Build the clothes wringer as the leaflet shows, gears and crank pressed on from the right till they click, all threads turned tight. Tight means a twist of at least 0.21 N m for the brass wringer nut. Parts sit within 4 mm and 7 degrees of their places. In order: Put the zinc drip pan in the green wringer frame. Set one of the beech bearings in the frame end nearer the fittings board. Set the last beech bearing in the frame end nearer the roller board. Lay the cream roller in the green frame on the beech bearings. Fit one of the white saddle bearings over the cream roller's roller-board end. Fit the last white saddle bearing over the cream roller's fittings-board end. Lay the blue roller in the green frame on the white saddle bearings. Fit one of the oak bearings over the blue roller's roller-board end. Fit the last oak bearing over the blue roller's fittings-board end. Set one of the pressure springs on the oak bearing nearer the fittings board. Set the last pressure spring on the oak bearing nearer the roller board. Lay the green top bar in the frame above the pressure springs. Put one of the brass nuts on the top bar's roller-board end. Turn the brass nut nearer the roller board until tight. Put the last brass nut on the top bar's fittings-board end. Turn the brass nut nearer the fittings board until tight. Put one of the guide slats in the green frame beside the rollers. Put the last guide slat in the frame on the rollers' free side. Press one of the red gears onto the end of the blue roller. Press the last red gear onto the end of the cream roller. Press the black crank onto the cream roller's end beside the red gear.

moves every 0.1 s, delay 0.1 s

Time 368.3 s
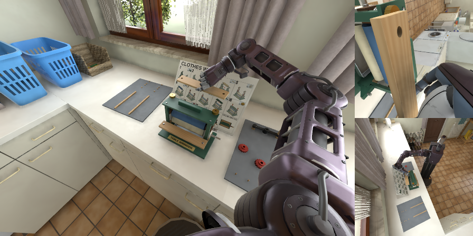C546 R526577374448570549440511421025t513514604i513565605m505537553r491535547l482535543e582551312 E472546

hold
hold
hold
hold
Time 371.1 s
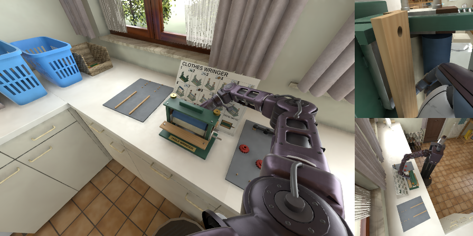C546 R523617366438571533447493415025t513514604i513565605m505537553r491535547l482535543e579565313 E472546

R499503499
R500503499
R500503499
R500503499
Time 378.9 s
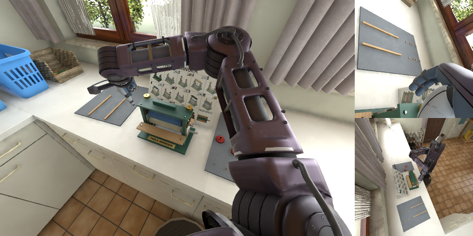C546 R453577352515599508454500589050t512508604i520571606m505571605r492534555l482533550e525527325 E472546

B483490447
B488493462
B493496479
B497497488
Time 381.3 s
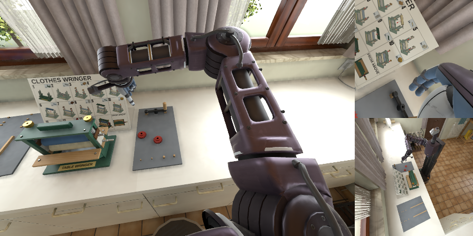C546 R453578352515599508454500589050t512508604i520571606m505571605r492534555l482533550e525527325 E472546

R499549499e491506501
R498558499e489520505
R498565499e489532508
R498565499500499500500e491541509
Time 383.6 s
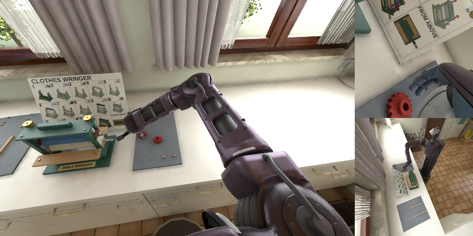C546 R453634352516598508453501588050t512508604i520570606m505571605r492534555l482533550e516556328 E472546

Ri500489500m500489500
Rt500504500i500497500m500499500
Rt501509498i500497499m500498498r500500498l501500499
Rt501516496i499494498m500494497l501500498
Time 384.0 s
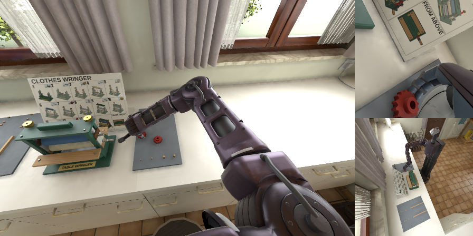C546 R453636352515599508453500588036t512515605i520564606m505563606r492534555l482533550e516557329 E472546

Ri499493498m500492497r500500497
Rt501516496i499489498m499489497l501500498
Rr500500498l500500498
Rr500500498
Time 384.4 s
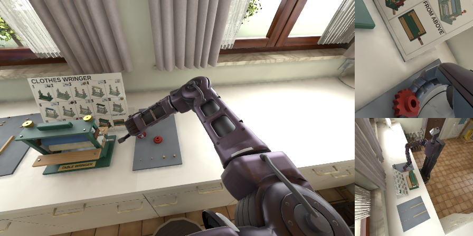C546 R453636352515599508453500588033t513518604i519564605m505563605r492534552l483533547e516557328 E472546

Rr500500498l500500498
hold
R499492498r500500498l500501498
R499478498e502483501
R498466497498502505500
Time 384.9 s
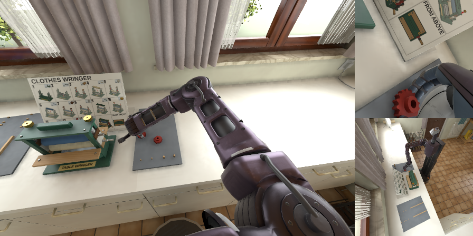C546 R453634352515598508453500588033t513517604i519563605m505562605r492534549l482534544e516555329 E472546

R496463494495504512500t500517496i500492499m500491498r500501499l500501499
R494469491491507520500
R492476489488509525500
R491481488486510528500e533508503
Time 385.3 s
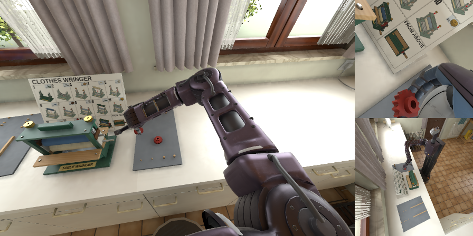C546 R450622349497600499459499591033t512517604i520563605m505562605r492534548l482535543e526552330 E472546

R490483487485510530500r499501499e531511502
R489483486486510531500
R490484485486510531500
R490484486486510530500
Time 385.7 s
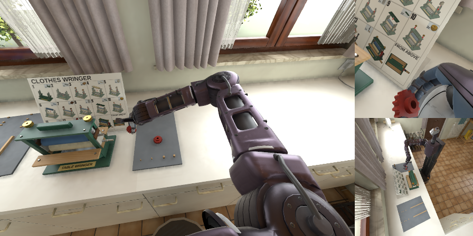C546 R445614344457589484472503596033t512517604i520563605m505563605r491535547l482535543e537557330 E472546

R490486486485510530500
R489486486486510530500e519535492
R489486485486510530500e516538490
R489486484486510530500
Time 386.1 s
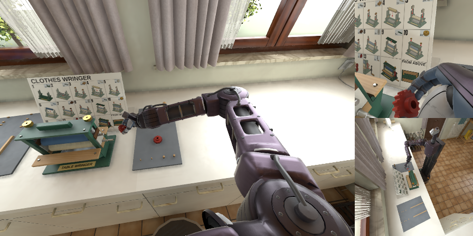C546 R440609340427565478480511597033t511517604i520563605m505563605r491535547l482535543e543567328 E472546

R489488484486509529500e508554481
R486493486488508525500e500559476
R482504488491507520500t503517496r500501499e490559472
R479514491494505513500e484549474
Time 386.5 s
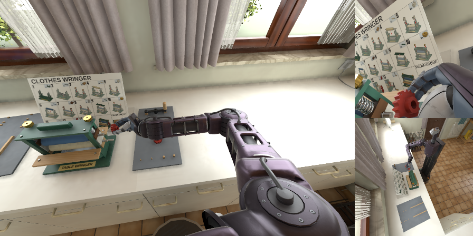C546 R434603334405526480486524596033t511517604i520563605m505563605r491535547l482535543e544592319 E472546

R480520493e482538477
R485517496e486524484
R492510498e492512492
Re498503498
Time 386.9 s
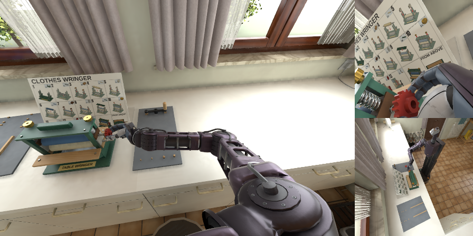C546 R428610332403517482487526596033t512517604i520563605m505562605r491536547l482535543e539602313 E472546

hold
hold
hold
R497498498
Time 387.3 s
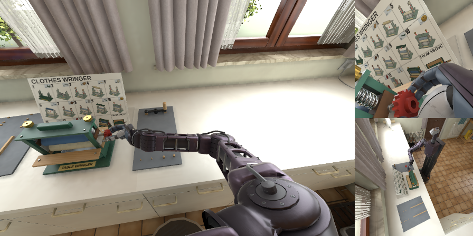C546 R428610332403517482487526596033t512517604i520563605m505562605r491536547l482535543e539602313 E472546

R495497499500500501500
R493497499
R493499499
R493500498
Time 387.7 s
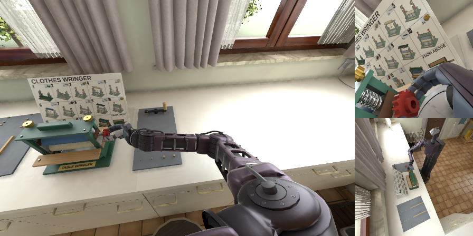C546 R425609332403516482487526596033t512517604i520563605m505562605r491536547l482535543e537603313 E472546

R494500498
R494499497
R493499498
R493499498
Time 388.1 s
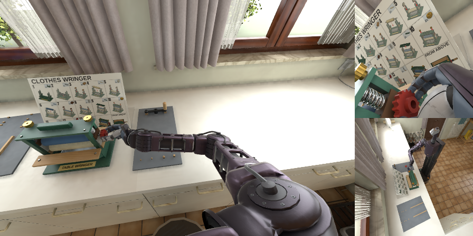C546 R423609332403516482487526596033t512517604i520563605m505562605r491536547l482535543e535603312 E472546

R493499498
R493500498
R493500498
R495499498
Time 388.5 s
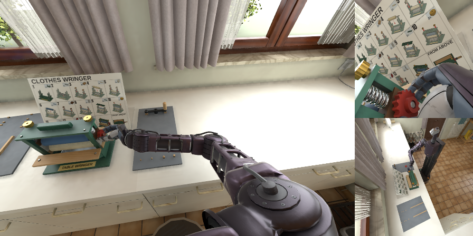C546 R421610332403516482487526596033t512517604i520563605m505562605r491536547l482535543e532604312 E472546

hold
hold
hold
R497499498
hold
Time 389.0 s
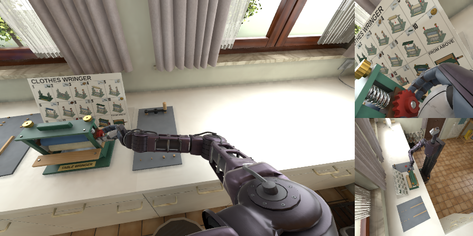C546 R420610332403516483487526596033t512517604i520563605m505562605r491536547l482535543e532604312 E472546

R497499498
hold
R499499498
R501499498
R502499499
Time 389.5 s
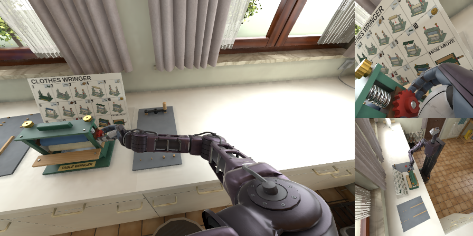C546 R420610331403516483487526596033t512517604i520563605m505562605r491536547l482535543e532604312 E472546

R502499499
R502499499
hold
hold
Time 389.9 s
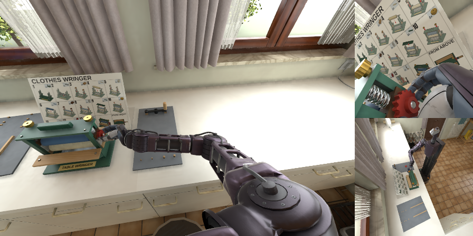C546 R421610332403516483487526596033t512517604i520563605m505562605r491536547l482535543e533604312 E472546

hold
Rt502513498i499493499m500493498
Rt501504500i500498500m500498500
Rt500499500i500501500m500501500
Rt500497500i500503500m500503500
Rt500495500i500505500m500505500
R500500499t501492500i500507500m500507500r500499503l500500501
Rt501494500i500505500m500505500l500498504
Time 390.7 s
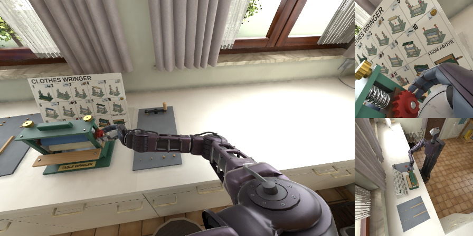C546 R421609332403516482487526596045t512511604i520569605m505568605r491536547l482535543e532604312 E472546

Ri500502500r500498506l500499503
R501500499
R511498500r500500503l501499503e512496503
R522494501r500500502e522493505
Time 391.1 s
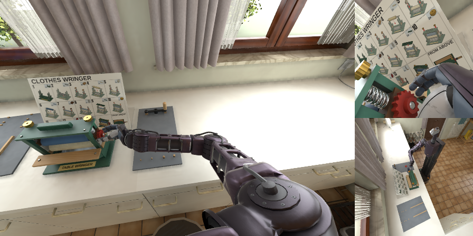C546 R422609332403516482487526596050t513508604i520571605m505571605r491534553l482533547e534603312 E472546

R527485502501500499500r500500502l501499503e526487508
R525477503501499498500e524480512
R523481504504497492500r500500501
R524493505508494485500
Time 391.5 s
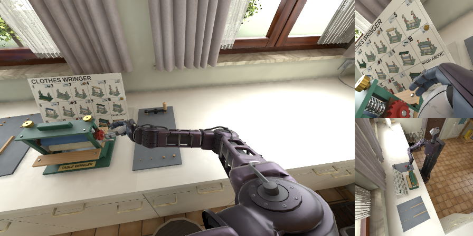C546 R432603333404521482487525596050t513508604i520571605m505571605r492534555l482532550e543596317 E472546

R527504507511492478500
R530510508513490474500
R531513508514489471500
R531513508515489470500e513458512
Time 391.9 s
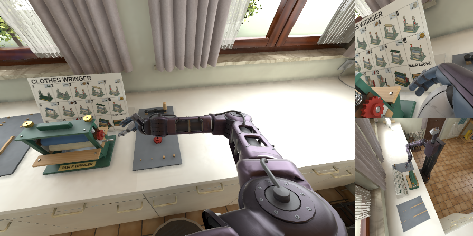C546 R444607336419554477481514597050t513508604i520571605m505571605r492534555l482532550e551581323 E472546

R530513508515489470500e507461510
R530514508515489470500
R531515507515489470500
R531515507515489470500
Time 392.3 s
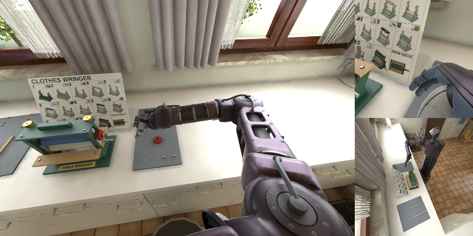C546 R458614340450585481471504596050t513508604i520571605m505571605r492534555l482532550e554568326 E472546

R530515506515489470500
R528515506514489471500
R524514505513490475500e494489503
R520515504511492479500
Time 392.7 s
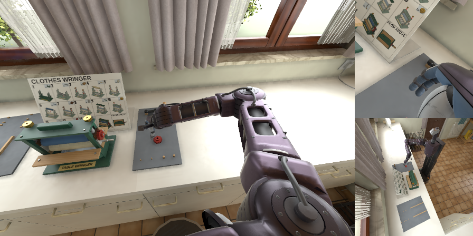C546 R470620343487599494458500591050t513508604i520571605m505571605r492534555l482532550e553563327 E472546

R513518502507495487500
R506522500503498493500
R502516499
hold
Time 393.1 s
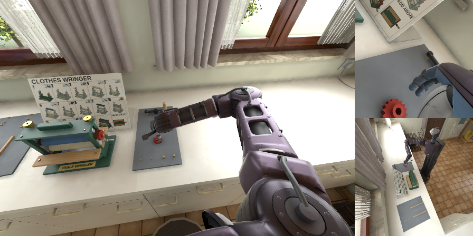C546 R474627344500600500454500589050t513508604i520571605m505571605r492534555l482532550e551564327 E472546

hold
hold
R499509499
R498518500500499500500
R498522500
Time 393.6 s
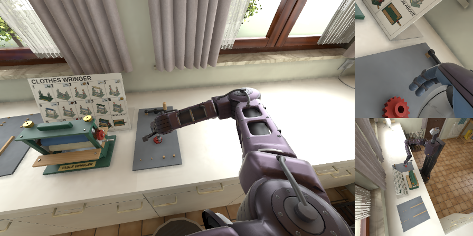C546 R474630344500600500454500589050t513508604i520571605m505571605r492534555l482532550e550567327 E472546

R499518500t500506500i500494500m500494500
R500511499t500512500i500488500m500488500
Rt500512500i500489500
Rt500504499i500500499m500499499
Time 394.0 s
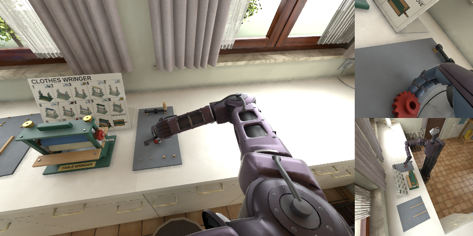C546 R474636344500600500453500588037t513514605i520563606m505564606r492534555l482532550e550570327 E472546

Rt501508498i499499499m500498498r500500498l500501499
Rt501515497i499495499m500495498l500500498
Ri499493499m500493498r500500497
Rt501516497i499490498m500490498l501500498
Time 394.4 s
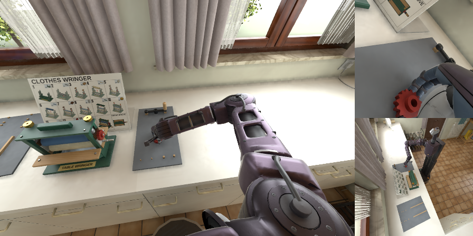C546 R474636344500600500453500588034t513517604i520564605m505564605r492534554l482533548e550570327 E472546

Rt501513497m500491498r500500498l501501498
Rt500510498i499492499m500493499r500500498
Rr500500498l500500498
Rt500511498r500500498l500500498
R499492498i500494499r500500498e499492502
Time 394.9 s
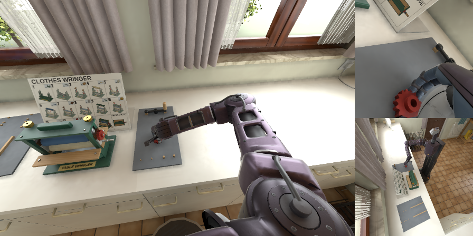C546 R474636344500600500453500588034t513516604i520563605m505562605r492534551l483533546e550570327 E472546

R499479498
R497469498498502503500t501513498i500493499r500501498l500501499
R493468498495505508500t501512498i499494499
R489474496490508515500t501514497i499493499l500501499
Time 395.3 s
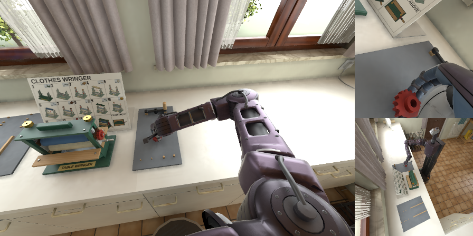C546 R474628344498600498454501589034t513516604i520562605m505562605r492534548l482534544e551564327 E472546

R484483495487510520500t501516497i499492499m500493498r500501499
R482490494485511523500t501518496i499491498m500492497l500501499
R481492494484512525500
R481492493483513526500t501517496r499501499e510513494
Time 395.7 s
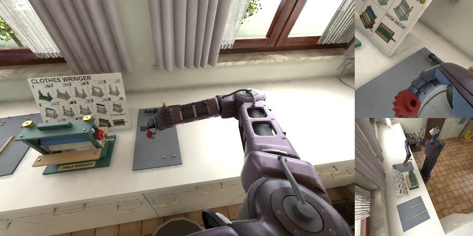C546 R467622342470594483466506594033t513517604i520562605m505562605r492535547l482535543e555567325 E472546

R481492493483513526500m500492498e508514494
R480493493484513525500e506517494
R480494493484513525500e505523492
R480494492484513525500e503526491
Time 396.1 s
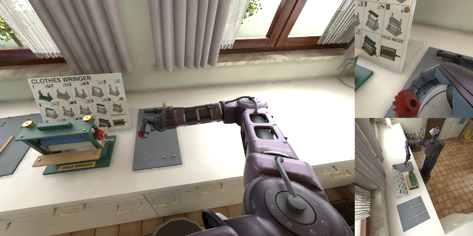C546 R458619339437572473479518596033t513517604i520562605m505562605r491536547l482535543e557574323 E472546

R480493491484513525500
R479493491484513526500
R479494491484513526500
R478495491484513525500
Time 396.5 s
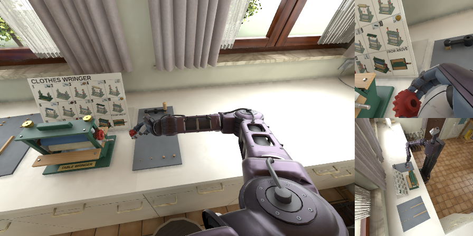C546 R449615337412540474487533594033t512517604i520562605m505562605r491536547l482535543e557587318 E472546

R479495490484512524500
R478500491486511521500e483551467
R476510492490508517500e476553462
R475518494494506510500e472546463
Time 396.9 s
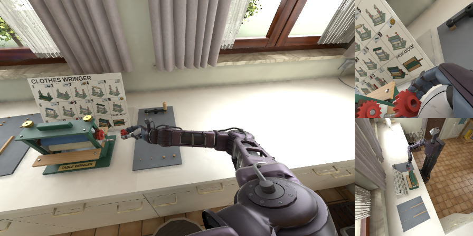C546 R441613334402507483489548587033t512517604i520562605m505562605r491536547l482535543e550606307 E472546

R478521495497503505500e475531474
R484516496e483516485
R492509498
hold
